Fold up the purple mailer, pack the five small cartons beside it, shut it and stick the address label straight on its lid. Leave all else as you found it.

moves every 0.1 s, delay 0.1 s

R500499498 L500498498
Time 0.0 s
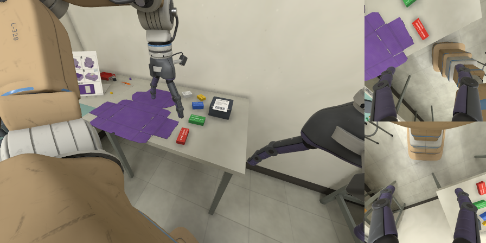C540 R546555270500600500432500573126t500426646i500574647e567487219 L485561341500600500568500427126t500575646i500426647e433491326 E547540

B500502501
B499507503
B499513506
B498519509
B497526512
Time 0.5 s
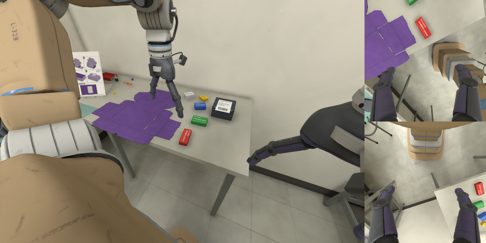C540 R546555270500600500432500573126t500426646i500574647e566487220 L485561341500600500568500427126t500575646i500426647e433491326 E547540

B496532515
L499499499 B496538518
B495543521
B494548523
B494552524
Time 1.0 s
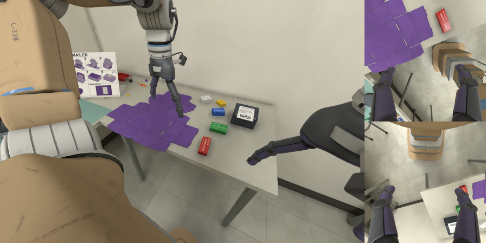C540 R546555270500600500432500573126t500426646i500574647e566487220 L485561341500600500568500427126t500575646i500426647e433491326 E547540

B493556526
B492559528
B492562529
B492563530
B492565531
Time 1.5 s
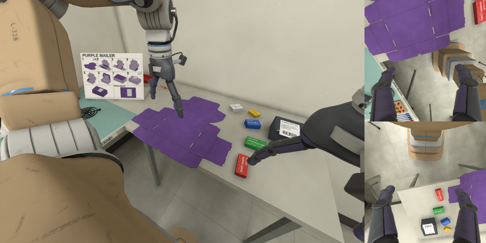C540 R546555270500600500432500573126t500426646i500574647e566487220 L485561341500600500568500427126t500575646i500426647e433491326 E547540

B492564530
B492565530
B492562529
B492561529
B493557527
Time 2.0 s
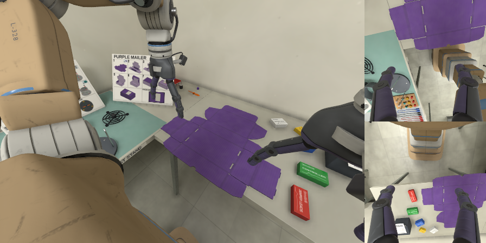C540 R546555270500600500432500573126t500426646i500574647e567487219 L485561340500600500568500427126t500575646i500426647e433491326 E547540

B493553525
B493551524
B495546522
B496541519
B496536517
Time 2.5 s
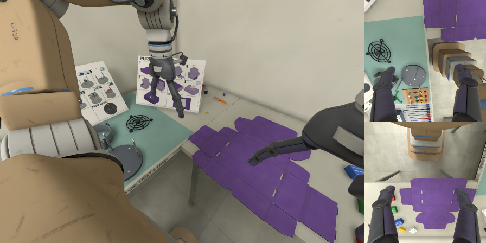C540 R546555270500600500432500573126t500426646i500574647e569487217 L486561340500600500568500427126t500575646i500426647e436490325 E547540

B496529514
B497524511
B498517508
B499510505
hold
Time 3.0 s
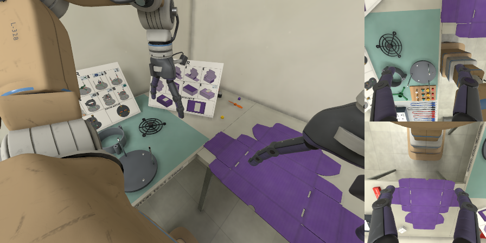C540 R546555270500600500432500573126t500426646i500574647e568487219 L486561340500600500568500427126t500575646i500426647e434490325 E547540

hold
hold
hold
hold
E491502
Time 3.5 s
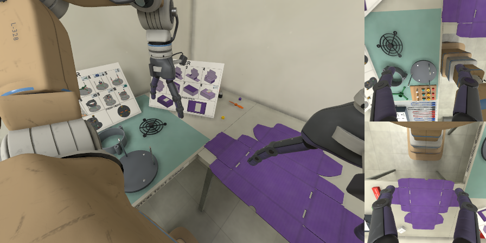C540 R546555270500600500432500573126t500426646i500574647e567487219 L485561341500600500568500427126t500575646i500426647e433491326 E547540

E468506
E435512
E401518
E376522
E364524
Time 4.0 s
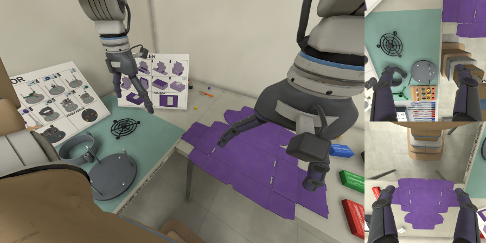C544 R528553284500600500411500545126t500426646i500574647e565486244 L446559329500600500589500455126t500575646i500426647e403489297 E527544

E365524
E381522
E412516
E448510
hold
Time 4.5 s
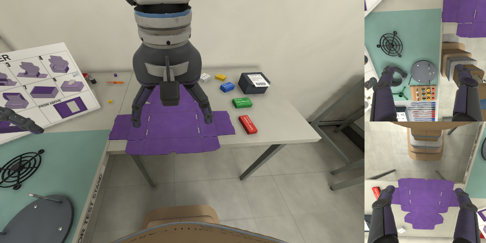C550 R491551291500600500401500488126t500426646i500574647e544483278 L399557284500600500599500512126t500575646i500426647e380487233 E493550

hold
hold
hold
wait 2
R508508517504500502500t500506500i500493500e512500507 L512505514504500499500t500493500i500507500
R514517534508499504500t500512500i500488500e524500514 L522512530508501499500t500488500i500512500
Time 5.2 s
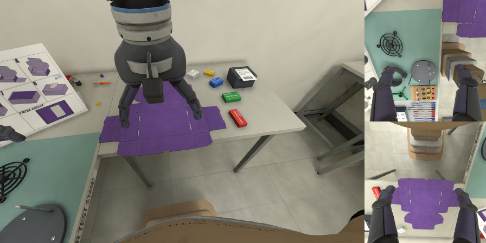C550 R490551292500600501401500485126t500426646i500573647e545483281 L398557281500600501599500515126t500574646i500426647e380487231 E491550

R518521542509499505500t500511500i500489500e527506520 L527514537509501499500t500489500i500511500
R517520542510499506500t500509499i500491499 L527514537510501498500t500491500i500509500e499512526
R516520540510499506500t500505502i500489502 L526514535510501497500t500495502i500512502e498514526
R516520540510499505500t500498500i500498500 L526515535510501497500t500503500i500503500e501512526
R516520540510499505500t500499500 L525514535510501498500t500502499e503513527
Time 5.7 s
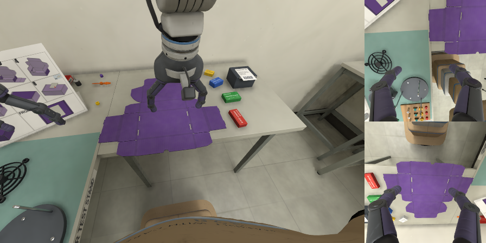C550 R497563315491598517402494482099t500440647i500556648e558488291 L411565301503599516599495513099t500559647i500444648e381491244 E491550

R516520541510499506500t500501499 L526514536511501498500t500499499e504514528
R517520541510500506500t500509501i500487501 L526515536511501498500t500494500i500508500e507512527
R517521540510500505500t500521501i500468499 L526515535511501498500t500481501i500528499e510510525
R517522541511499505500t500499499i500503499 L526515536511501498500t500499500i500498500
R516520541511499505500 L526514535510502498500t500505499i500489499
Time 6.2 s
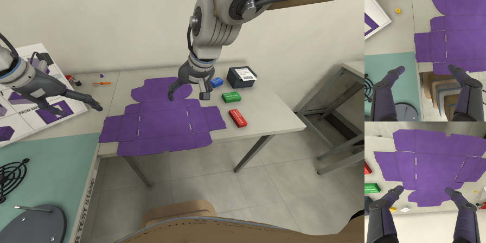C550 R505575337482593533403488480070t500453648i500539648e570497300 L424574321506594533599490510075t500550647i500458647e386496258 E491550

R517521541510499505500 L526514536510502497500i500484499
R516519537509499505500i500508499 L526515535511501497500
R511512523507500504500t500499500 L526516535511501498500
R505503508 L524514533510501498500
L514508520
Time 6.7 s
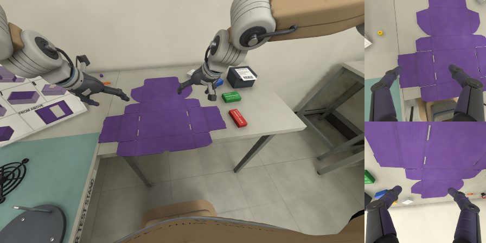C551 R511584355474585545404483477100t500441646i500558647e577506304 L437583341511587548599485506099t500559646i500443647e394504271 E491550

L505502506
L501499500502500500500
hold
hold
hold
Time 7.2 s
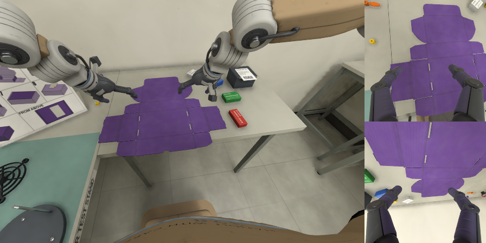C550 R512584355474585546404483477100t500441646i500558647e578506304 L440584345512585551599484505100t500559646i500442647e395505272 E491550

hold
L500498498
R499497498 L500497497
hold
R500498498
hold
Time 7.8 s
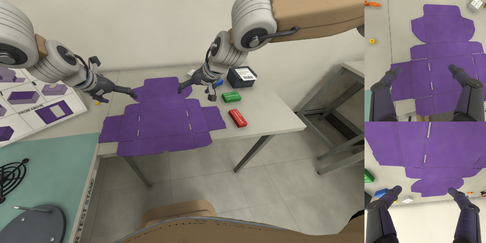C550 R511583355474585546404483477100t500441646i500558647e577505304 L440584344512585551599484505100t500559646i500442647e395505272 E491550

hold
R501517509e494511506 L501516510
R502535520e490524512 L501535520
R502543525499500500500e490530513 L501543525
R502543522 L502543523
R502538513 L501538514
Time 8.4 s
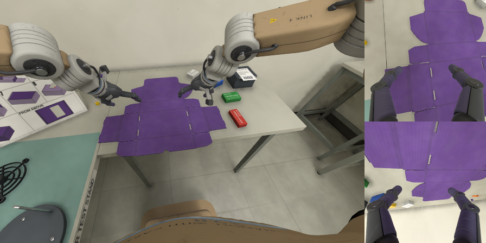C551 R512599363474586544404483477100t500441646i500558647e573517308 L440599353512585551599484505100t500559646i500442647e400517280 E491550

R501532506 L501531506
R500525501 L501524501e501524506
R500517499 L500517500
R500508499 L500509499
hold
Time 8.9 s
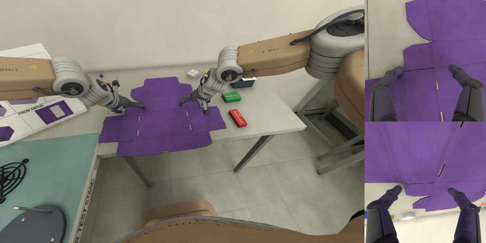C550 R512612366474586545404484477100t500441646i500558647e572525311 L440612356511585551599484505099t500559646i500443646e401526283 E491550

R501502499
Rt500501500
hold
hold
R499500494 L502501495i500499501
R497499489t500500501 L504500490
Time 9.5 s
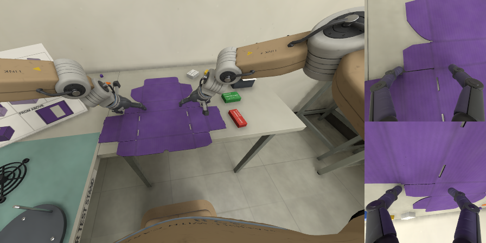C550 R512613367475586545404485477100t500441646i500558647e571525311 L440612357511585552599485505100t500559646i500442646e401526284 E491550

R496499484 L503499483
R496499479t500501501 L500500477
R496500476499499501500 L497500474
R495500475t500502500e501496499 L496500472499499498500
R495500476 L496500475
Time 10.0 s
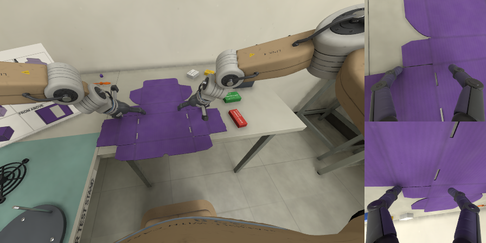C550 R510612357474585545404484476101t500440646i500558647e572523310 L441612347511585552599484504101t500559646i500441647e395524280 E491550

R496500480 L496501479499499499500i500501500
R498500488499499500500 L498501487
hold
Rt500502501
hold
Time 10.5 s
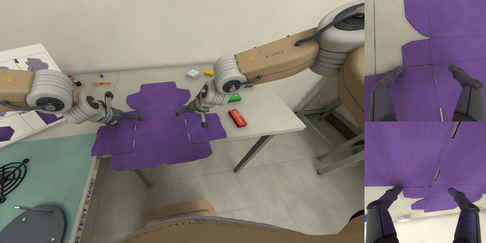C550 R508613351474586545405485475100t500441646i500558647e572522310 L439612340511585552599484505100t500559646i500442647e392523278 E491550

hold
R501493500499502506500t500502500 L500489499494490492500i500500499
R502487501498504511500 L500479500488481485500
R503483502497505513500 L503477498486478482500
R504483503497505513500t500499500 L506483493486478482500
R504484504498505513500 L510490488485478483500i500500501
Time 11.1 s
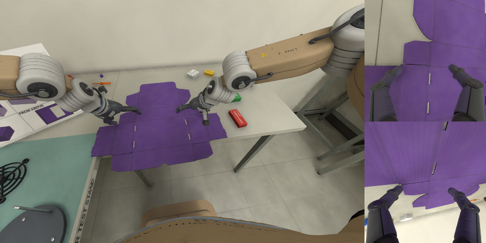C550 R509608352465583544406470481098t500443646i500558647e582522309 L440606339517589541588467534100t500559646i500442646e390521276 E491550

R505487505498505513500 L513496483485478483500
R506488507498505513500 L515499480486479483500
R507489508497505513500 L515500479486479482500
R508491509498504512500 L514500480486479483500
R508492510498504512500e519510494 L515500479486478483500
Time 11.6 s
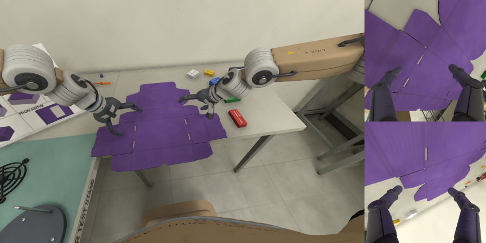C550 R511601356450575544415448492099t500442647i500558647e595527306 L448605330533591527553459574100t500559646i500442647e386526274 E491550

R509492511498505513500e517509494 L515501479486478483500
R509492511498505513500 L514501479486478482500
R508492511498505513500 L514501479486479482500e486516489
R508493511498505512500 L515501478486479482500e486517487
R509492511498505512500 L515501478486479483500e486518486
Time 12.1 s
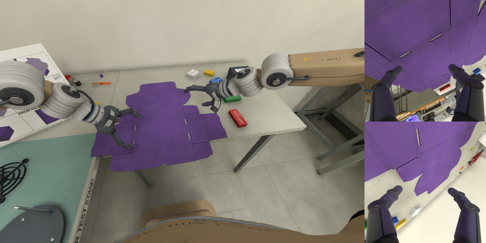C550 R516597363438564546429430501099t500442647i500558647e604531303 L456605319551583522506472596100t500559646i500442647e378534269 E491550

R509492511498505512500 L514501479486479483500
R509493511498504513500 L514505480487480483500
R508493510498504513500 L513510482489482485500
R508493511498505512500 L512519486493489491500
R508493511498505512500 L510524491498496496500
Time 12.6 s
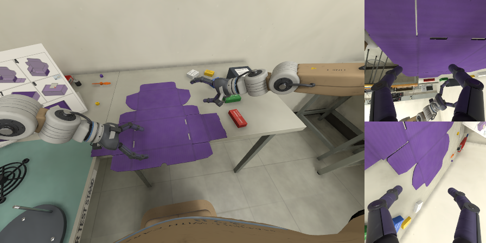C550 R520594369430552549445417510099t500442647i500558647e609537300 L463608310565572525468497595100t500559646i500442647e373543263 E491550

R509493511498505513500 L506518495504500499500
R508492510498505513500 L502506497508500501500
R508492510498505512500 L500501497509500502500
R506494510498504511500 L500500497510500502500
R500503507499503507500 L500500497510500502500
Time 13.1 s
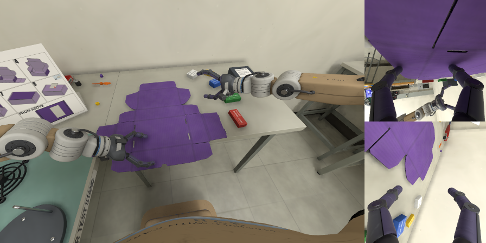C550 R524590376425537554468407519099t500442647i500558647e612544298 L466615307565569533464489593100t500559646i500442647e372551260 E491550

R492511503500501503500 L500500497510500501500i500500499
R488514502 L499500498510500501500
R487513502 L499501498510500502500
R485510504 L500501497510500502500
R481506505 L500501497511500502500e498509493
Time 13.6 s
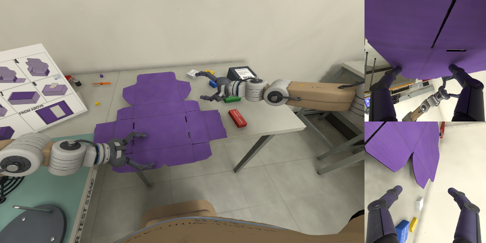C550 R519596379424534555473406520099t500442647i500558647e606550301 L466616307563564544465472589101t500559646i500442646e371556256 E491550

R470501504e475502513 L500500498511500501500i500500501
R460495503 L500500498509500501500
R455492506501502501500 L500500498506500501500
R458492509501504501500
R467487505502504502500
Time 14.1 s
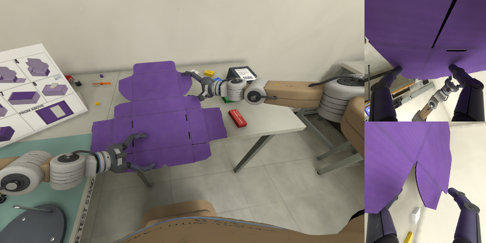C550 R501596382424533556474405520099t500442647i500558647e591552307 L466616306562558553466459585100t500559646i500442647e370559253 E491550

R476482500
R488487498
R496494498500501500500
hold
hold
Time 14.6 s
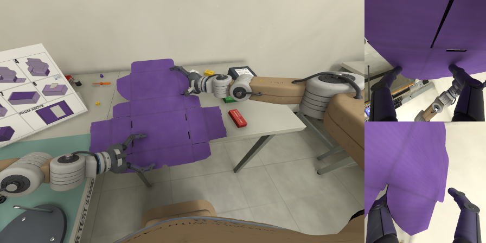C550 R492591383426531559476405519099t500442646i500558647e587551309 L466616306562558553466459585101t500559646i500442647e370560253 E491550

Rt500499499
hold
hold
L501499500
hold
Li500501500
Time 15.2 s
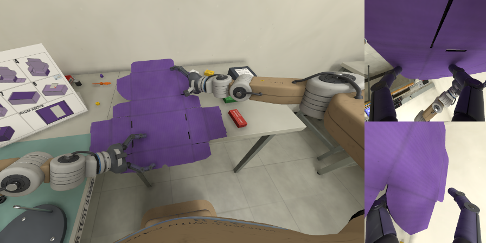C550 R492591383426531559476405519100t500441646i500558647e587551309 L466616306562558553466459585101t500559646i500441647e370559253 E491550

hold
hold
L501498501495500499500
L501497502489500498500i500502500
L501497502486500498500
Rt500501501 L500498501486500498500
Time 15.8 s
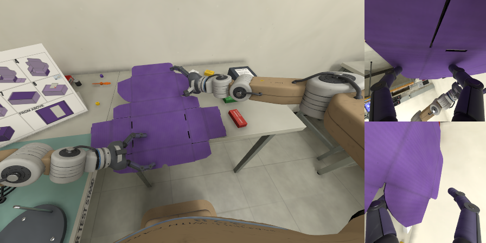C550 R492591383426531560476405519101t500441645i500558647e587551309 L467616307563563545465471589100t500559646i500442646e371555256 E491550

L500498501485500498500
L499499502484500499500i500499500
L499501502484500499500
L499503502484500498500t500501500i500497500
L499507502483500498500t500502501
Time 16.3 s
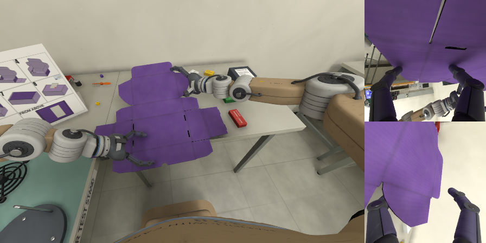C550 R492592383426530560476405519101t500440646i500558647e587551309 L466614308566569529464495593101t500559646i500442646e373549262 E491550

R500496498501499499500t500502500 L499511501483501498500
R499493493507493496500 L500510499488501498500t500502501
R498489487513487492500t500503500e503489502
R497489484516484491500e504486501
R498489484517484491500
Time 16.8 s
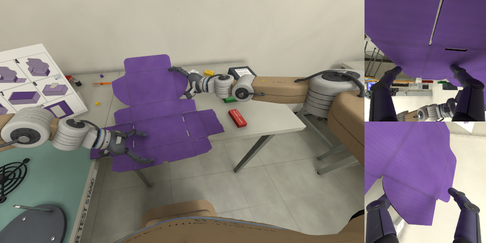C550 R491588379419527552467406498101t500441646i500558647e588548309 L466614309567571522464505593105t500562646i500440647e374548264 E491550

R499490483517483491500 Lt500499501
R500491483516484490500t500503501 L501510497
R500492482517484490500
R501493482517483490500
R502494482516483491500 Lt500499501
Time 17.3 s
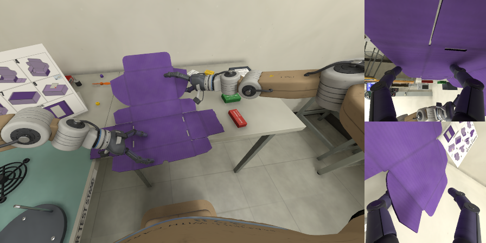C550 R490585370410528535458420457101t500441646i500558647e591542309 L466614309567571523464505593105t500561646i500440647e374548264 E491550

R503495482516484491500
R503496482517484491500
R504497482517483491500
R505496481517483492500t500504501
R507495479517482493500 Lt500498501
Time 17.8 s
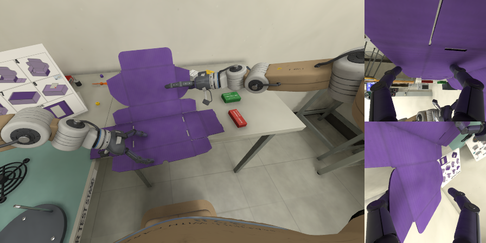C550 R493584360407534516466446423101t500440646i500558647e593536308 L466614309567571523464504593105t500561646i500440647e374548264 E491550

R508495477517481494500t500505501
R509496477516481494500t500506500
R510496476517481495500e505490497
R510498476517481495500t500506500e505493498
R510500477516481495500e504493497
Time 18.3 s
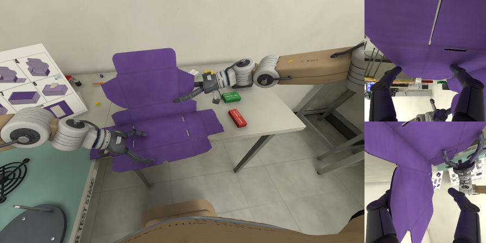C550 R498583347409541497493476403099t500442646i500558647e596530307 L466614309567571523464504593104t500561646i500440647e374548264 E491550

R511502475516481495500e506493496
R510506466517487495500e516494492
R509508459517492495500t500503501e523495488
R505505472511496497500 Lt500498501
R502502490
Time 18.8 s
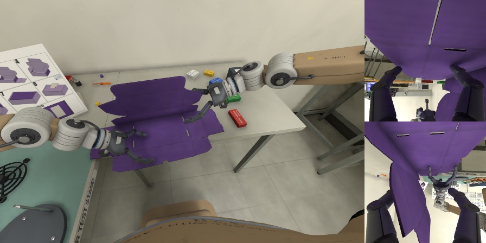C550 R503586332414550491512503401098t500443646i500558647e603527303 L466614309567571523464505593105t500561646i500440647e374549264 E491550

Rt500502501
Rt500501500
R501501496501500499500 Lt500497502
R504511479508499498500
R507523462515498497500t500501500e519511490
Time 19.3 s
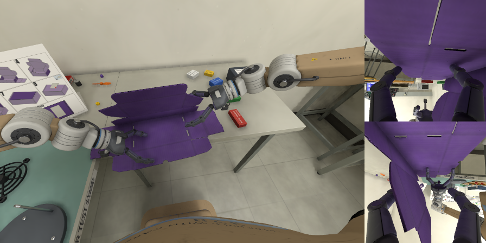C550 R504589328415552494513509401099t500442646i500558647e606527301 L466614309567571523464504593104t500561646i500440647e375548264 E491550

R508531458516498497500t500501500e520521490 Lt500497501
R506529468513498498500t500501500e513523494
R501505494502499499500 Le506500507
R496478520489501501500
R492467539482502503500t500507502 Lt500496501
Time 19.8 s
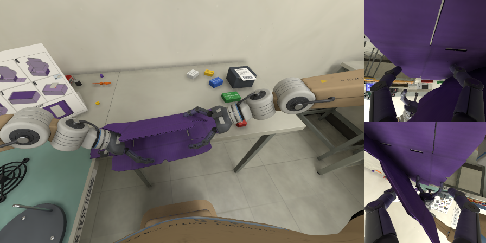C550 R505594321416554498514520403101t500441646i500558647e611531299 L466614310567570523463504593104t500561646i500440647e374547265 E491550

R492471544482502503500t500504501
R491477547481503504500 L501510496493501500500
R491484545481505504500 L501510496
R490490536482511505500t500501500
R488494526483518505500t500499500
